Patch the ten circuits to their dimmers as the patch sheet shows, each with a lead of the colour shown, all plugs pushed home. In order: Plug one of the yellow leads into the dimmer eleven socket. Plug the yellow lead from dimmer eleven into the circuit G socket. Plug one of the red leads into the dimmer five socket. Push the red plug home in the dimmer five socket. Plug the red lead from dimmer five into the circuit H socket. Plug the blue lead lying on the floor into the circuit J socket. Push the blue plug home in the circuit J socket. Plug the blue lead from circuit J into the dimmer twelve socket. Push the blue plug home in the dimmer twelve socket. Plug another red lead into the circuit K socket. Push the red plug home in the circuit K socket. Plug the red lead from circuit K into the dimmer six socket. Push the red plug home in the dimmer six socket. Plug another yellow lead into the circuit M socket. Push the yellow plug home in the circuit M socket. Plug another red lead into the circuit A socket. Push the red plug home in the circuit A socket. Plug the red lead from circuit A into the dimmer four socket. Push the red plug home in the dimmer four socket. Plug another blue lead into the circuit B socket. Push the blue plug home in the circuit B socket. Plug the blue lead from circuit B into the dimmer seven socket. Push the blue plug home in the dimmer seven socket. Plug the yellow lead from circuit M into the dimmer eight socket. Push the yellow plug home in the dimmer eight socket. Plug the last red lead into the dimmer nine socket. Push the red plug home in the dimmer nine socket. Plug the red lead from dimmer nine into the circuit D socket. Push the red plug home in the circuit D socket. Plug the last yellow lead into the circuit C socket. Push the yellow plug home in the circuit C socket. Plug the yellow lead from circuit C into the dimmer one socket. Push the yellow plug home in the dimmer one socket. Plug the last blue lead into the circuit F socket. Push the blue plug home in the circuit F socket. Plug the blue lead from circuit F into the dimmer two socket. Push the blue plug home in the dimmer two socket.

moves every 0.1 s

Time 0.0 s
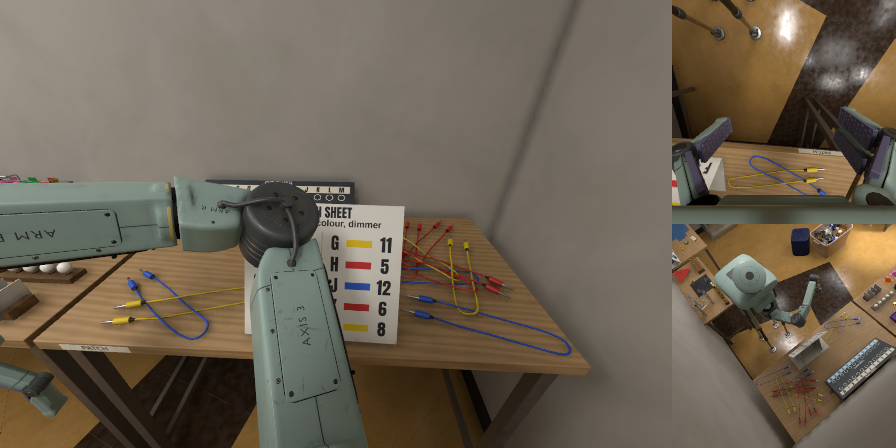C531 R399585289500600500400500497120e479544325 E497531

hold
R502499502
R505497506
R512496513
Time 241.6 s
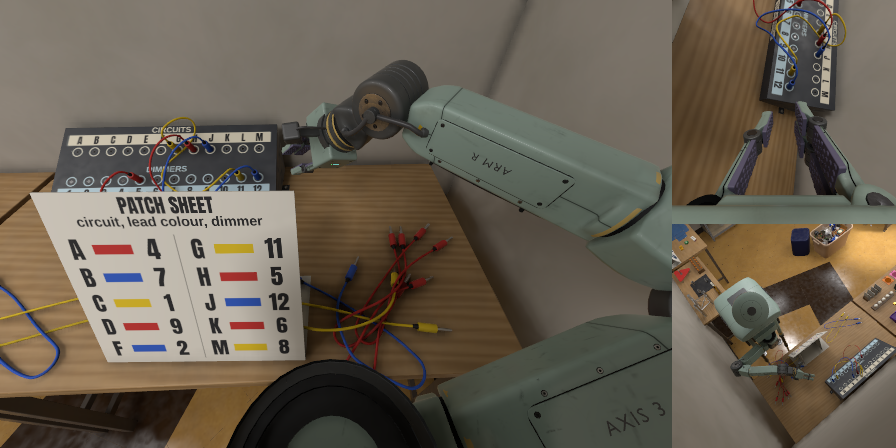C547 R481569360444565551487432572028e580546269 E498547

R557497483509498483500
R556502486507498480500e506502459
R553505488505498478500e501494465
R550509490502499476500
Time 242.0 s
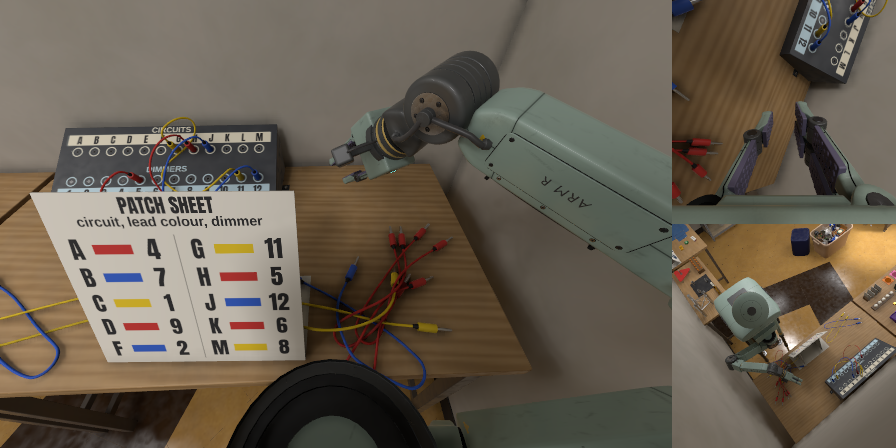C547 R507570353466574558462433564028e583548250 E498547

R549512491500499474500
R546514492498498473500
R543516493497497474500e496492493
R543521494495497474500e500500499
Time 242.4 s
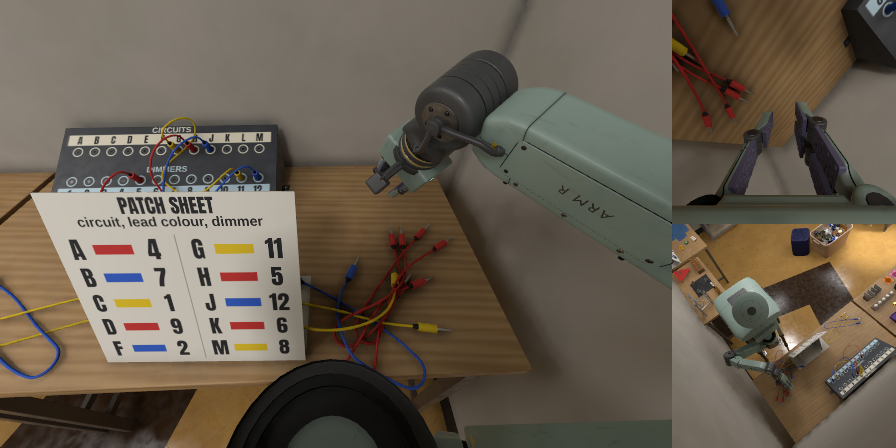C547 R527576349495584554437455563028e581543243 E498547

R543527494494497476500
R539533494493498481500
R535538494491499487500
R524536497492500493500
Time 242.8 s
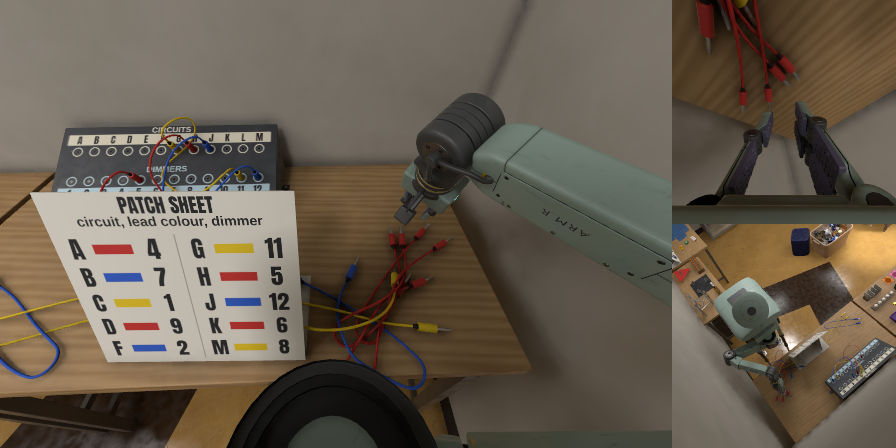C547 R543591346514589544427479565028e581543242 E498547

R513531499494501498500
R505523499496501501500
R503515499497501502500
R501508499
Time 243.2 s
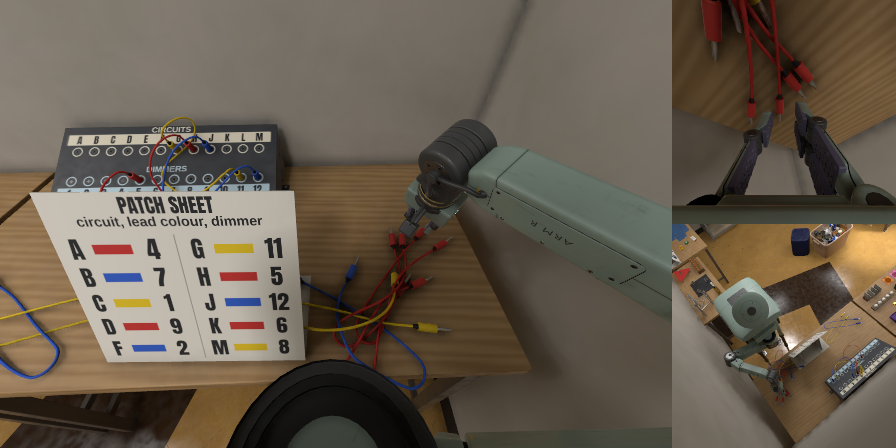C547 R545599346514591539428482567028e582546243 E498547

R500504500
R500502500
hold
hold
hold
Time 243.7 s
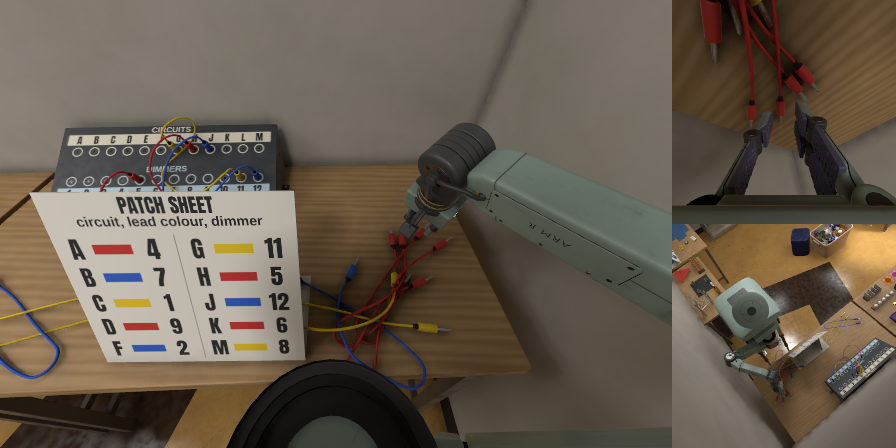C547 R545600346514591539428482567028e582546244 E498547

R502503502503501499500
R504507504507502498500
R504509505511503497500
R504510505514504496500
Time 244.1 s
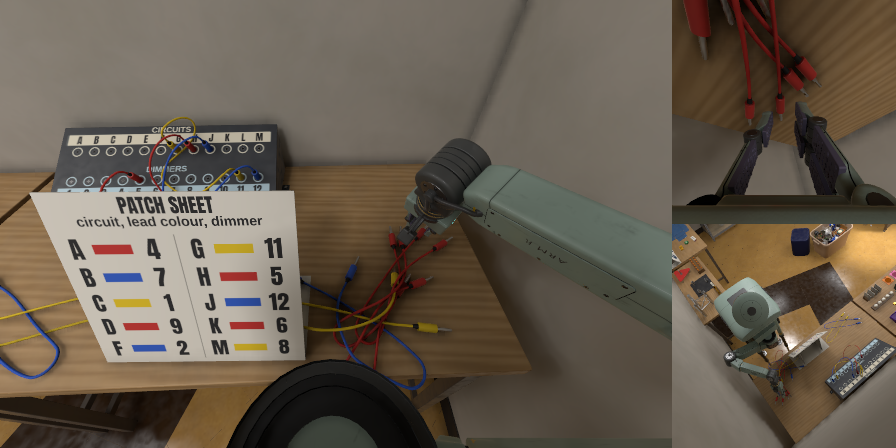C547 R547603347518586547430478567028e583548241 E498547

R504512504515504496500
R503515504514504497500
R503519505509502498500
R503522504
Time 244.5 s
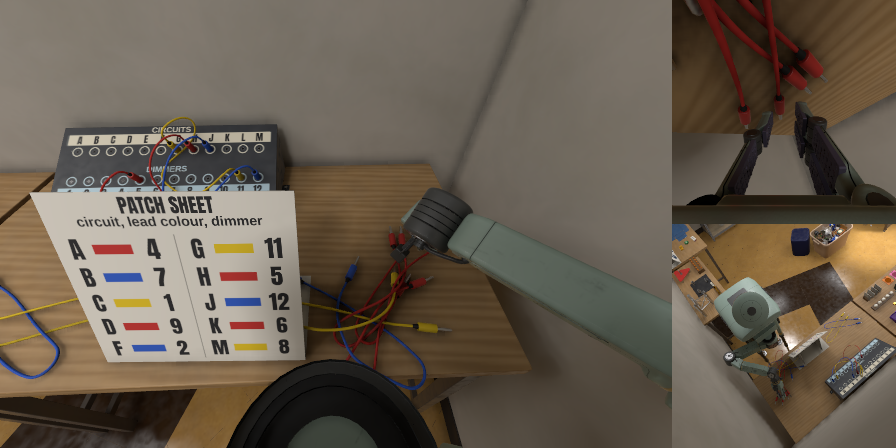C547 R549610349525575561432469566028e584556237 E498547

R502518503
R502511502
R501506500
hold
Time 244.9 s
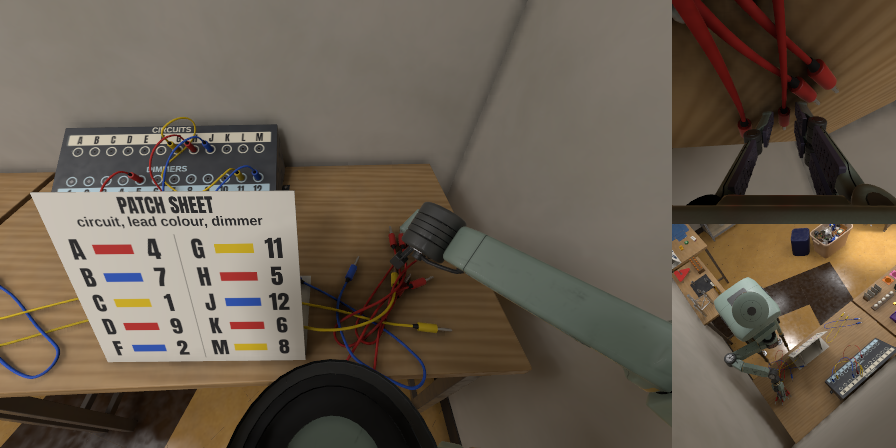C547 R549615350525575562431469566028e585559239 E498547

hold
R500502500500500501472
hold
hold
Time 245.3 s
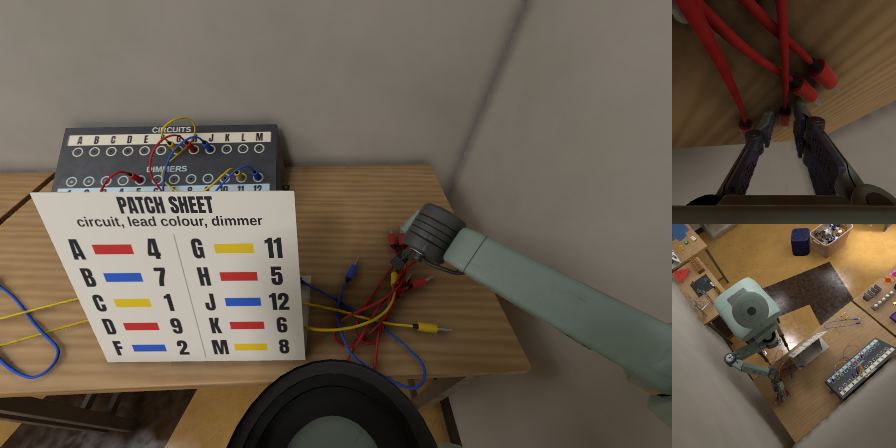C547 R549615350525575562432468566022e585559238 E498547

hold
hold
hold
hold
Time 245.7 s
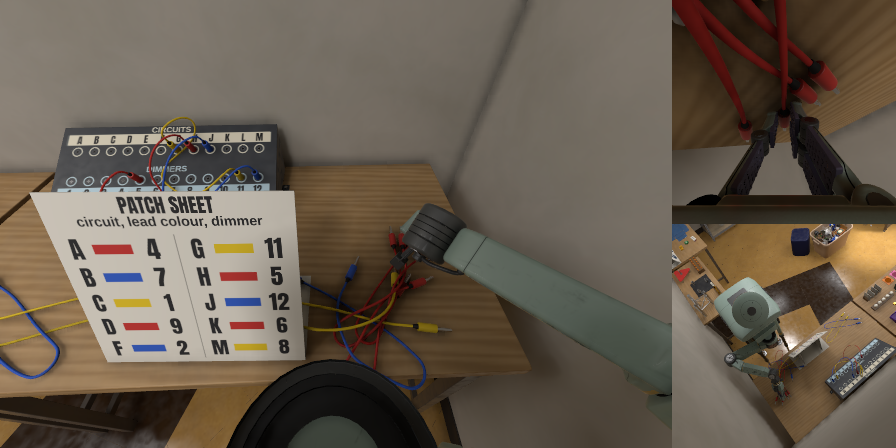C547 R549615350525575562432468566015e585559238 E498547

hold
hold
hold
R500497501499501501500
R500492502499502502500
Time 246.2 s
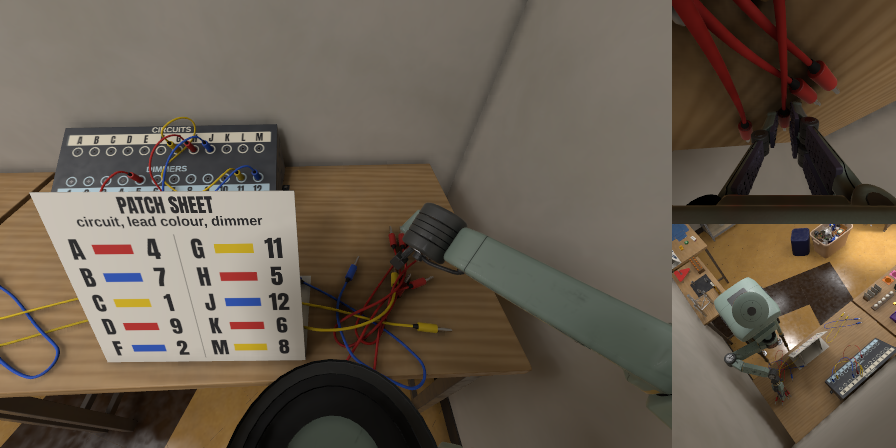C547 R549615350524575562432468566015e585559238 E498547

R500485505499504505500
R499481509498505508500
R497478519497506509500
R495478529497506509500
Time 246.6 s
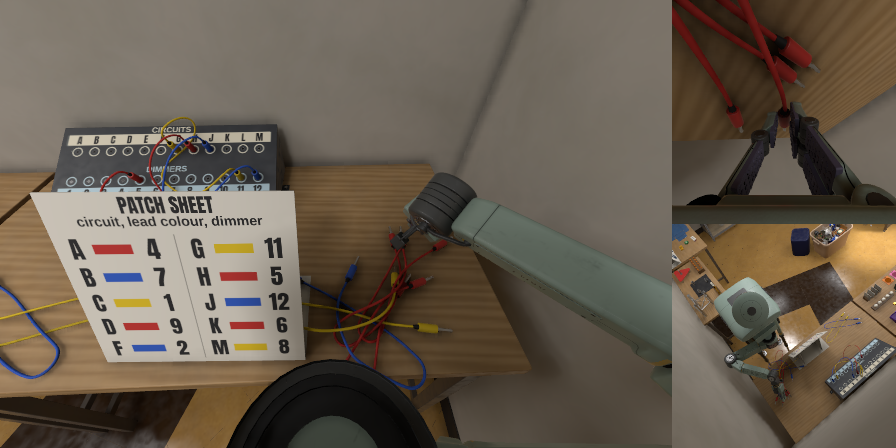C547 R549608353521579558439464571015e585555243 E498547

R493480535499503507500
R491483538503500504500
R489484539504499504500
R488484540503500507500
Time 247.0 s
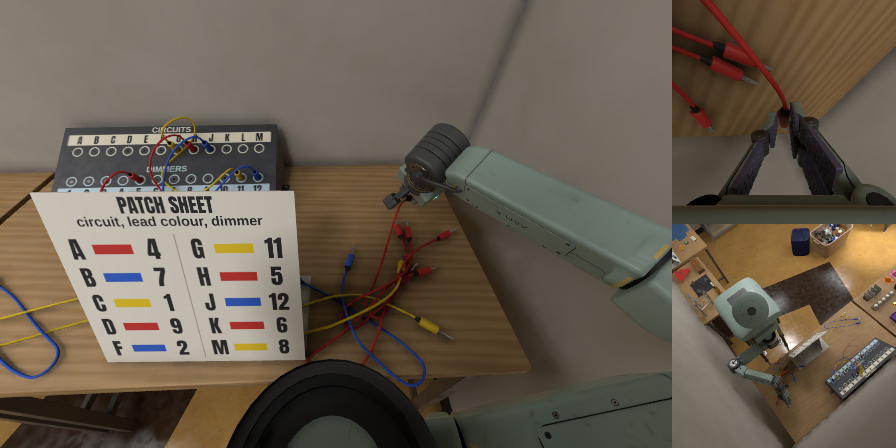C547 R545599371515580558446458573015e584553259 E498547

R487484537501501510500
R485482536501502512500
R485479534503502512500
R485476532504502513500
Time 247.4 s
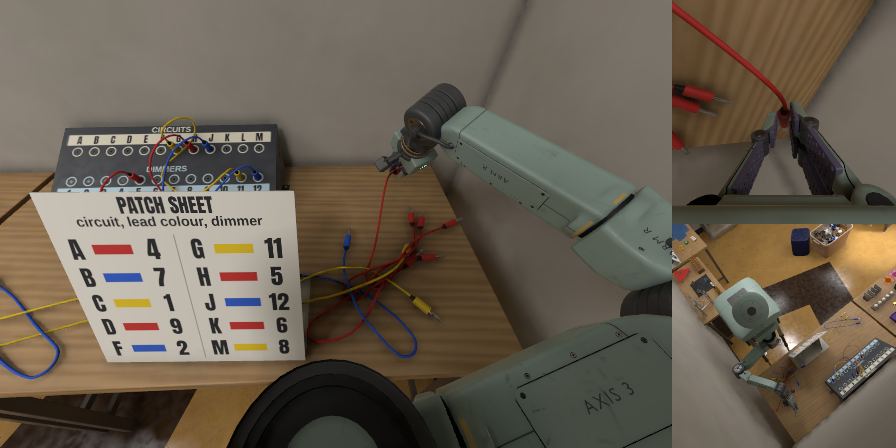C547 R540592385504581559454449573015e581554273 E498547

R484473530506503514500
R484471527507503513500
R484469523508502512500
R484466521508503513500
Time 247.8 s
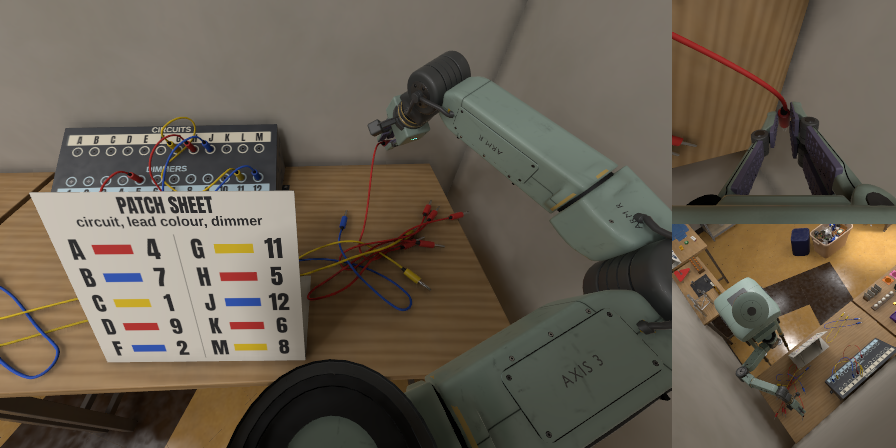C547 R532578399489574567470434568015e579556281 E498547

R485464519508503512500
R485462517509503512500
R486462512508503511500
R487459510508503511500
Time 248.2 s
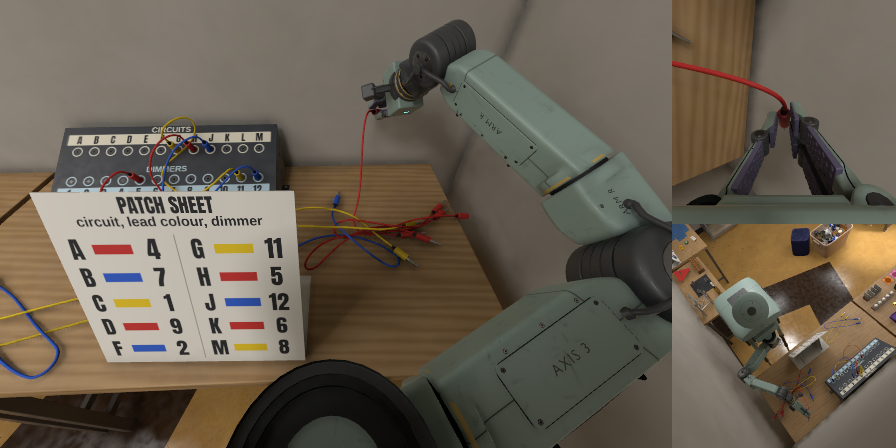C547 R526562407480562576486422561015e577555285 E498547

R488458507507503511500
R489457505507503510500
R489457503507504509500
R490458500506504509500
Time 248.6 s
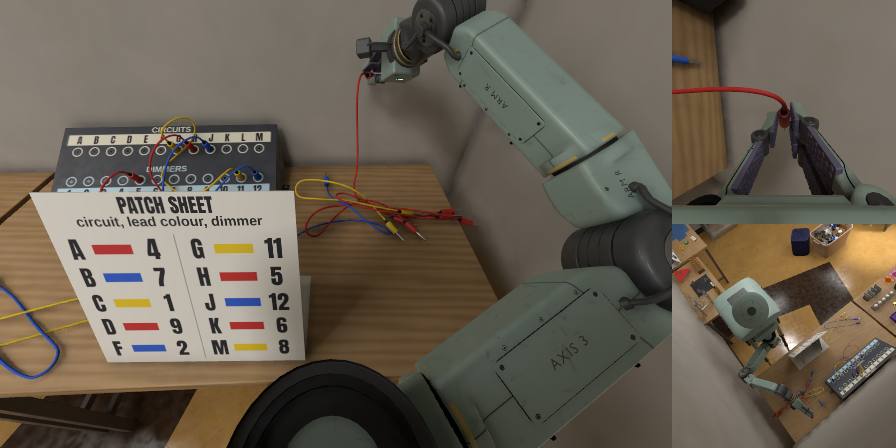C547 R521543409476551583501415553015e575551287 E498547

R492460498504503508500
R493463498503502507500
R494470498503502506500
R496477498502502505500
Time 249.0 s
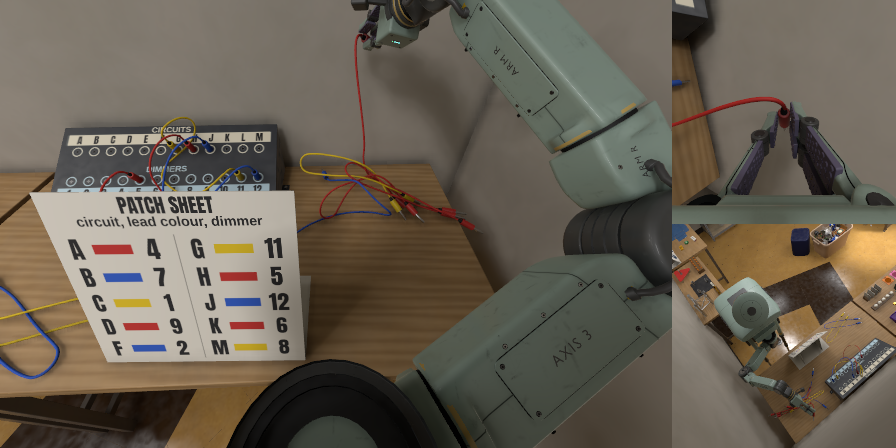C547 R518529408474544586511413548015e573546288 E498547

R497484498501501503500
R498489498501500502500
R499494499
R500497500
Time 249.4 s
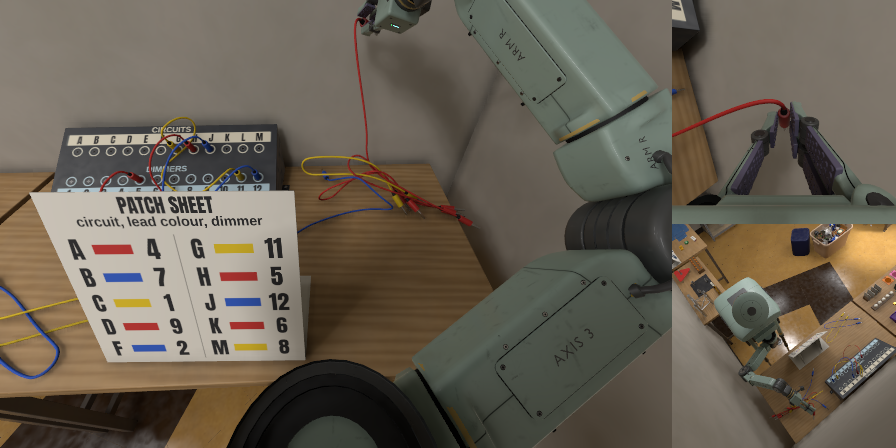C547 R517522408473541587516413546015e572544288 E498547

hold
hold
hold
hold
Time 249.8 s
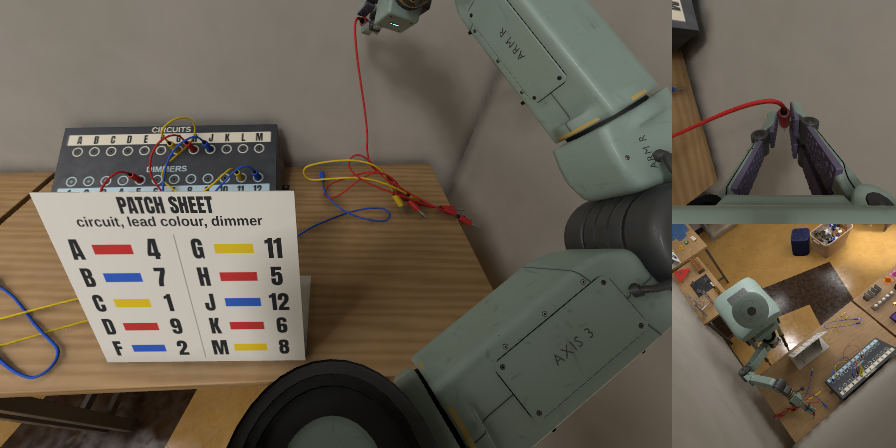C547 R516522408473541587516413546015e572544288 E498547

hold
hold
hold
hold
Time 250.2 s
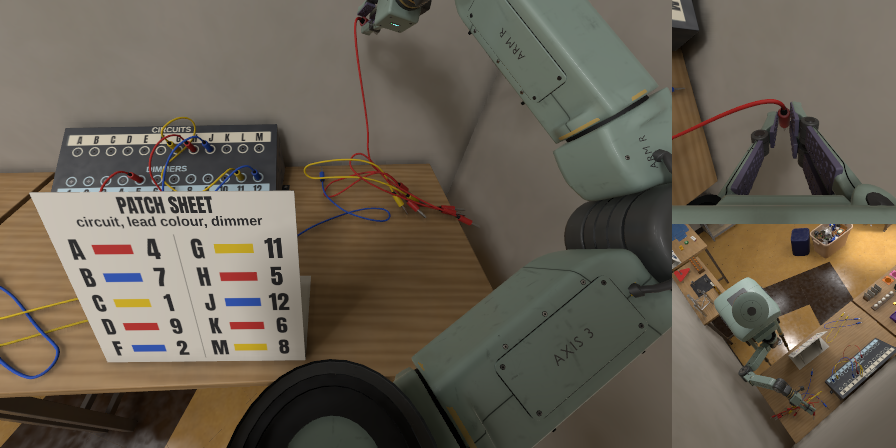C547 R516522408473541587516413546015e572544288 E498547

hold
hold
hold
hold
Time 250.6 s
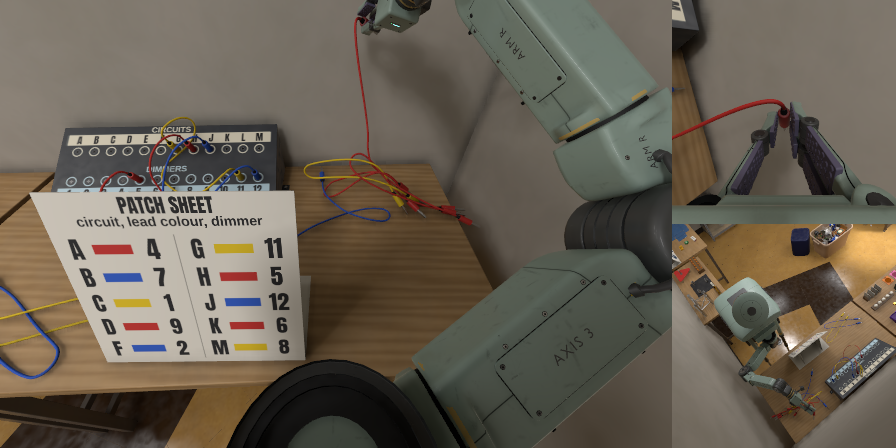C547 R517522408473541587516413546015e572544288 E498547

hold
hold
R499499498
R497499495
R493497490
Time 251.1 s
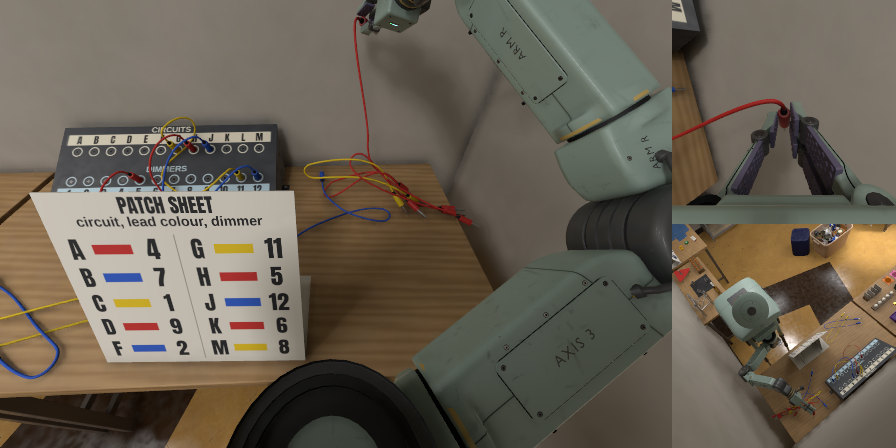C547 R516522407473541587516413546015e572544288 E498547

R490495485
R487491481
R486488478499500501500
R486484477
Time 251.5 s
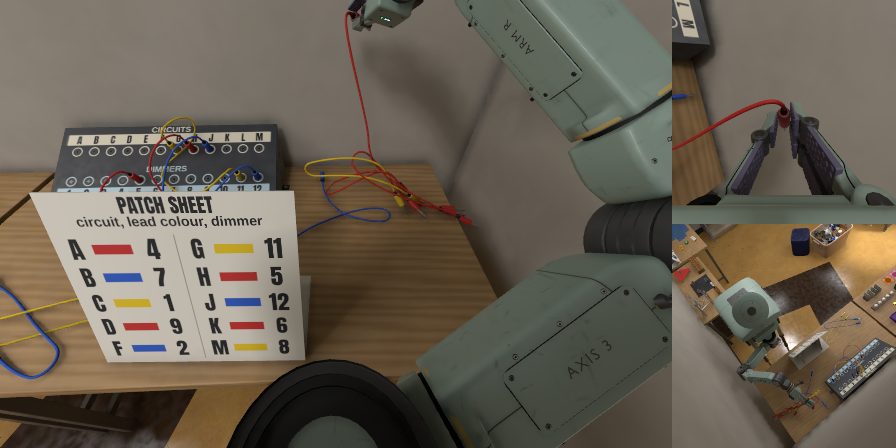C547 R511518399473541587516413546015e572541284 E498547

R488481477
R489478478500500500500e497492497
R490477480e496498506
R491475482e495496507
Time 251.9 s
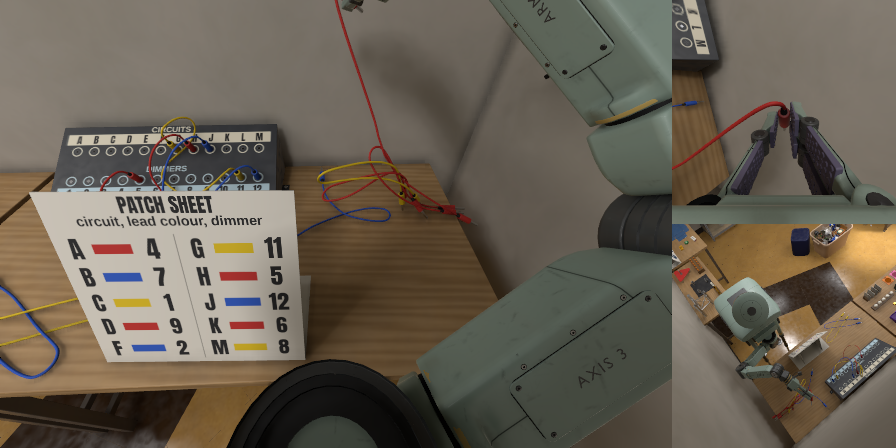C547 R505509389474542587516413547015e571537283 E498547

R493473484e493494508
R494471485e491494511
R496471488e490490508
R497472490e490490508
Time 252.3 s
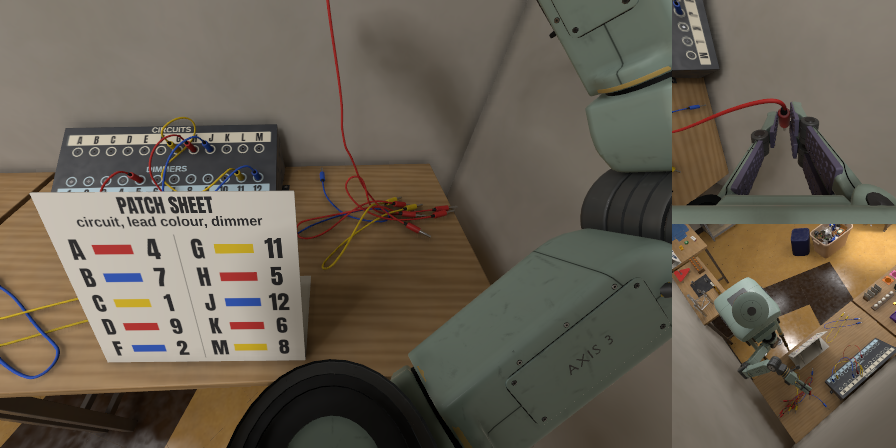C547 R503498383473542587517413547015e568534286 E498547

R498474492e489493511
R499478495e490493509
R499483497e491495509
R499487498e493499510
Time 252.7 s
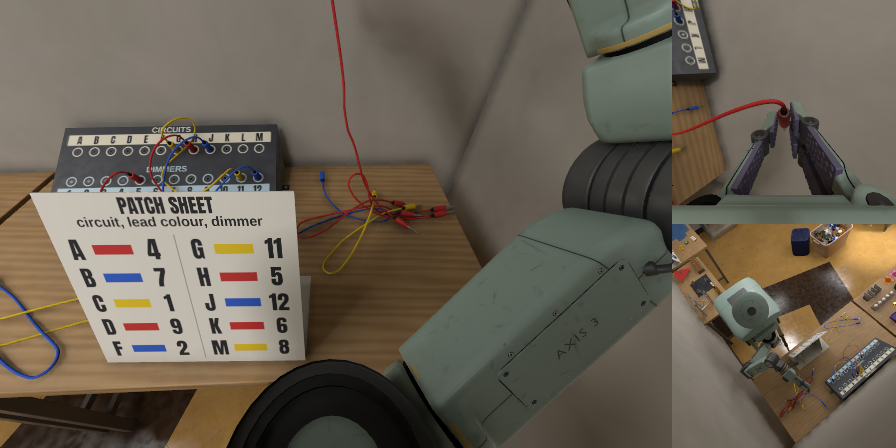C547 R502488380473542587516413547015e563531291 E498547

R500493499e495501508
R500496500e497501504
R500498500
hold
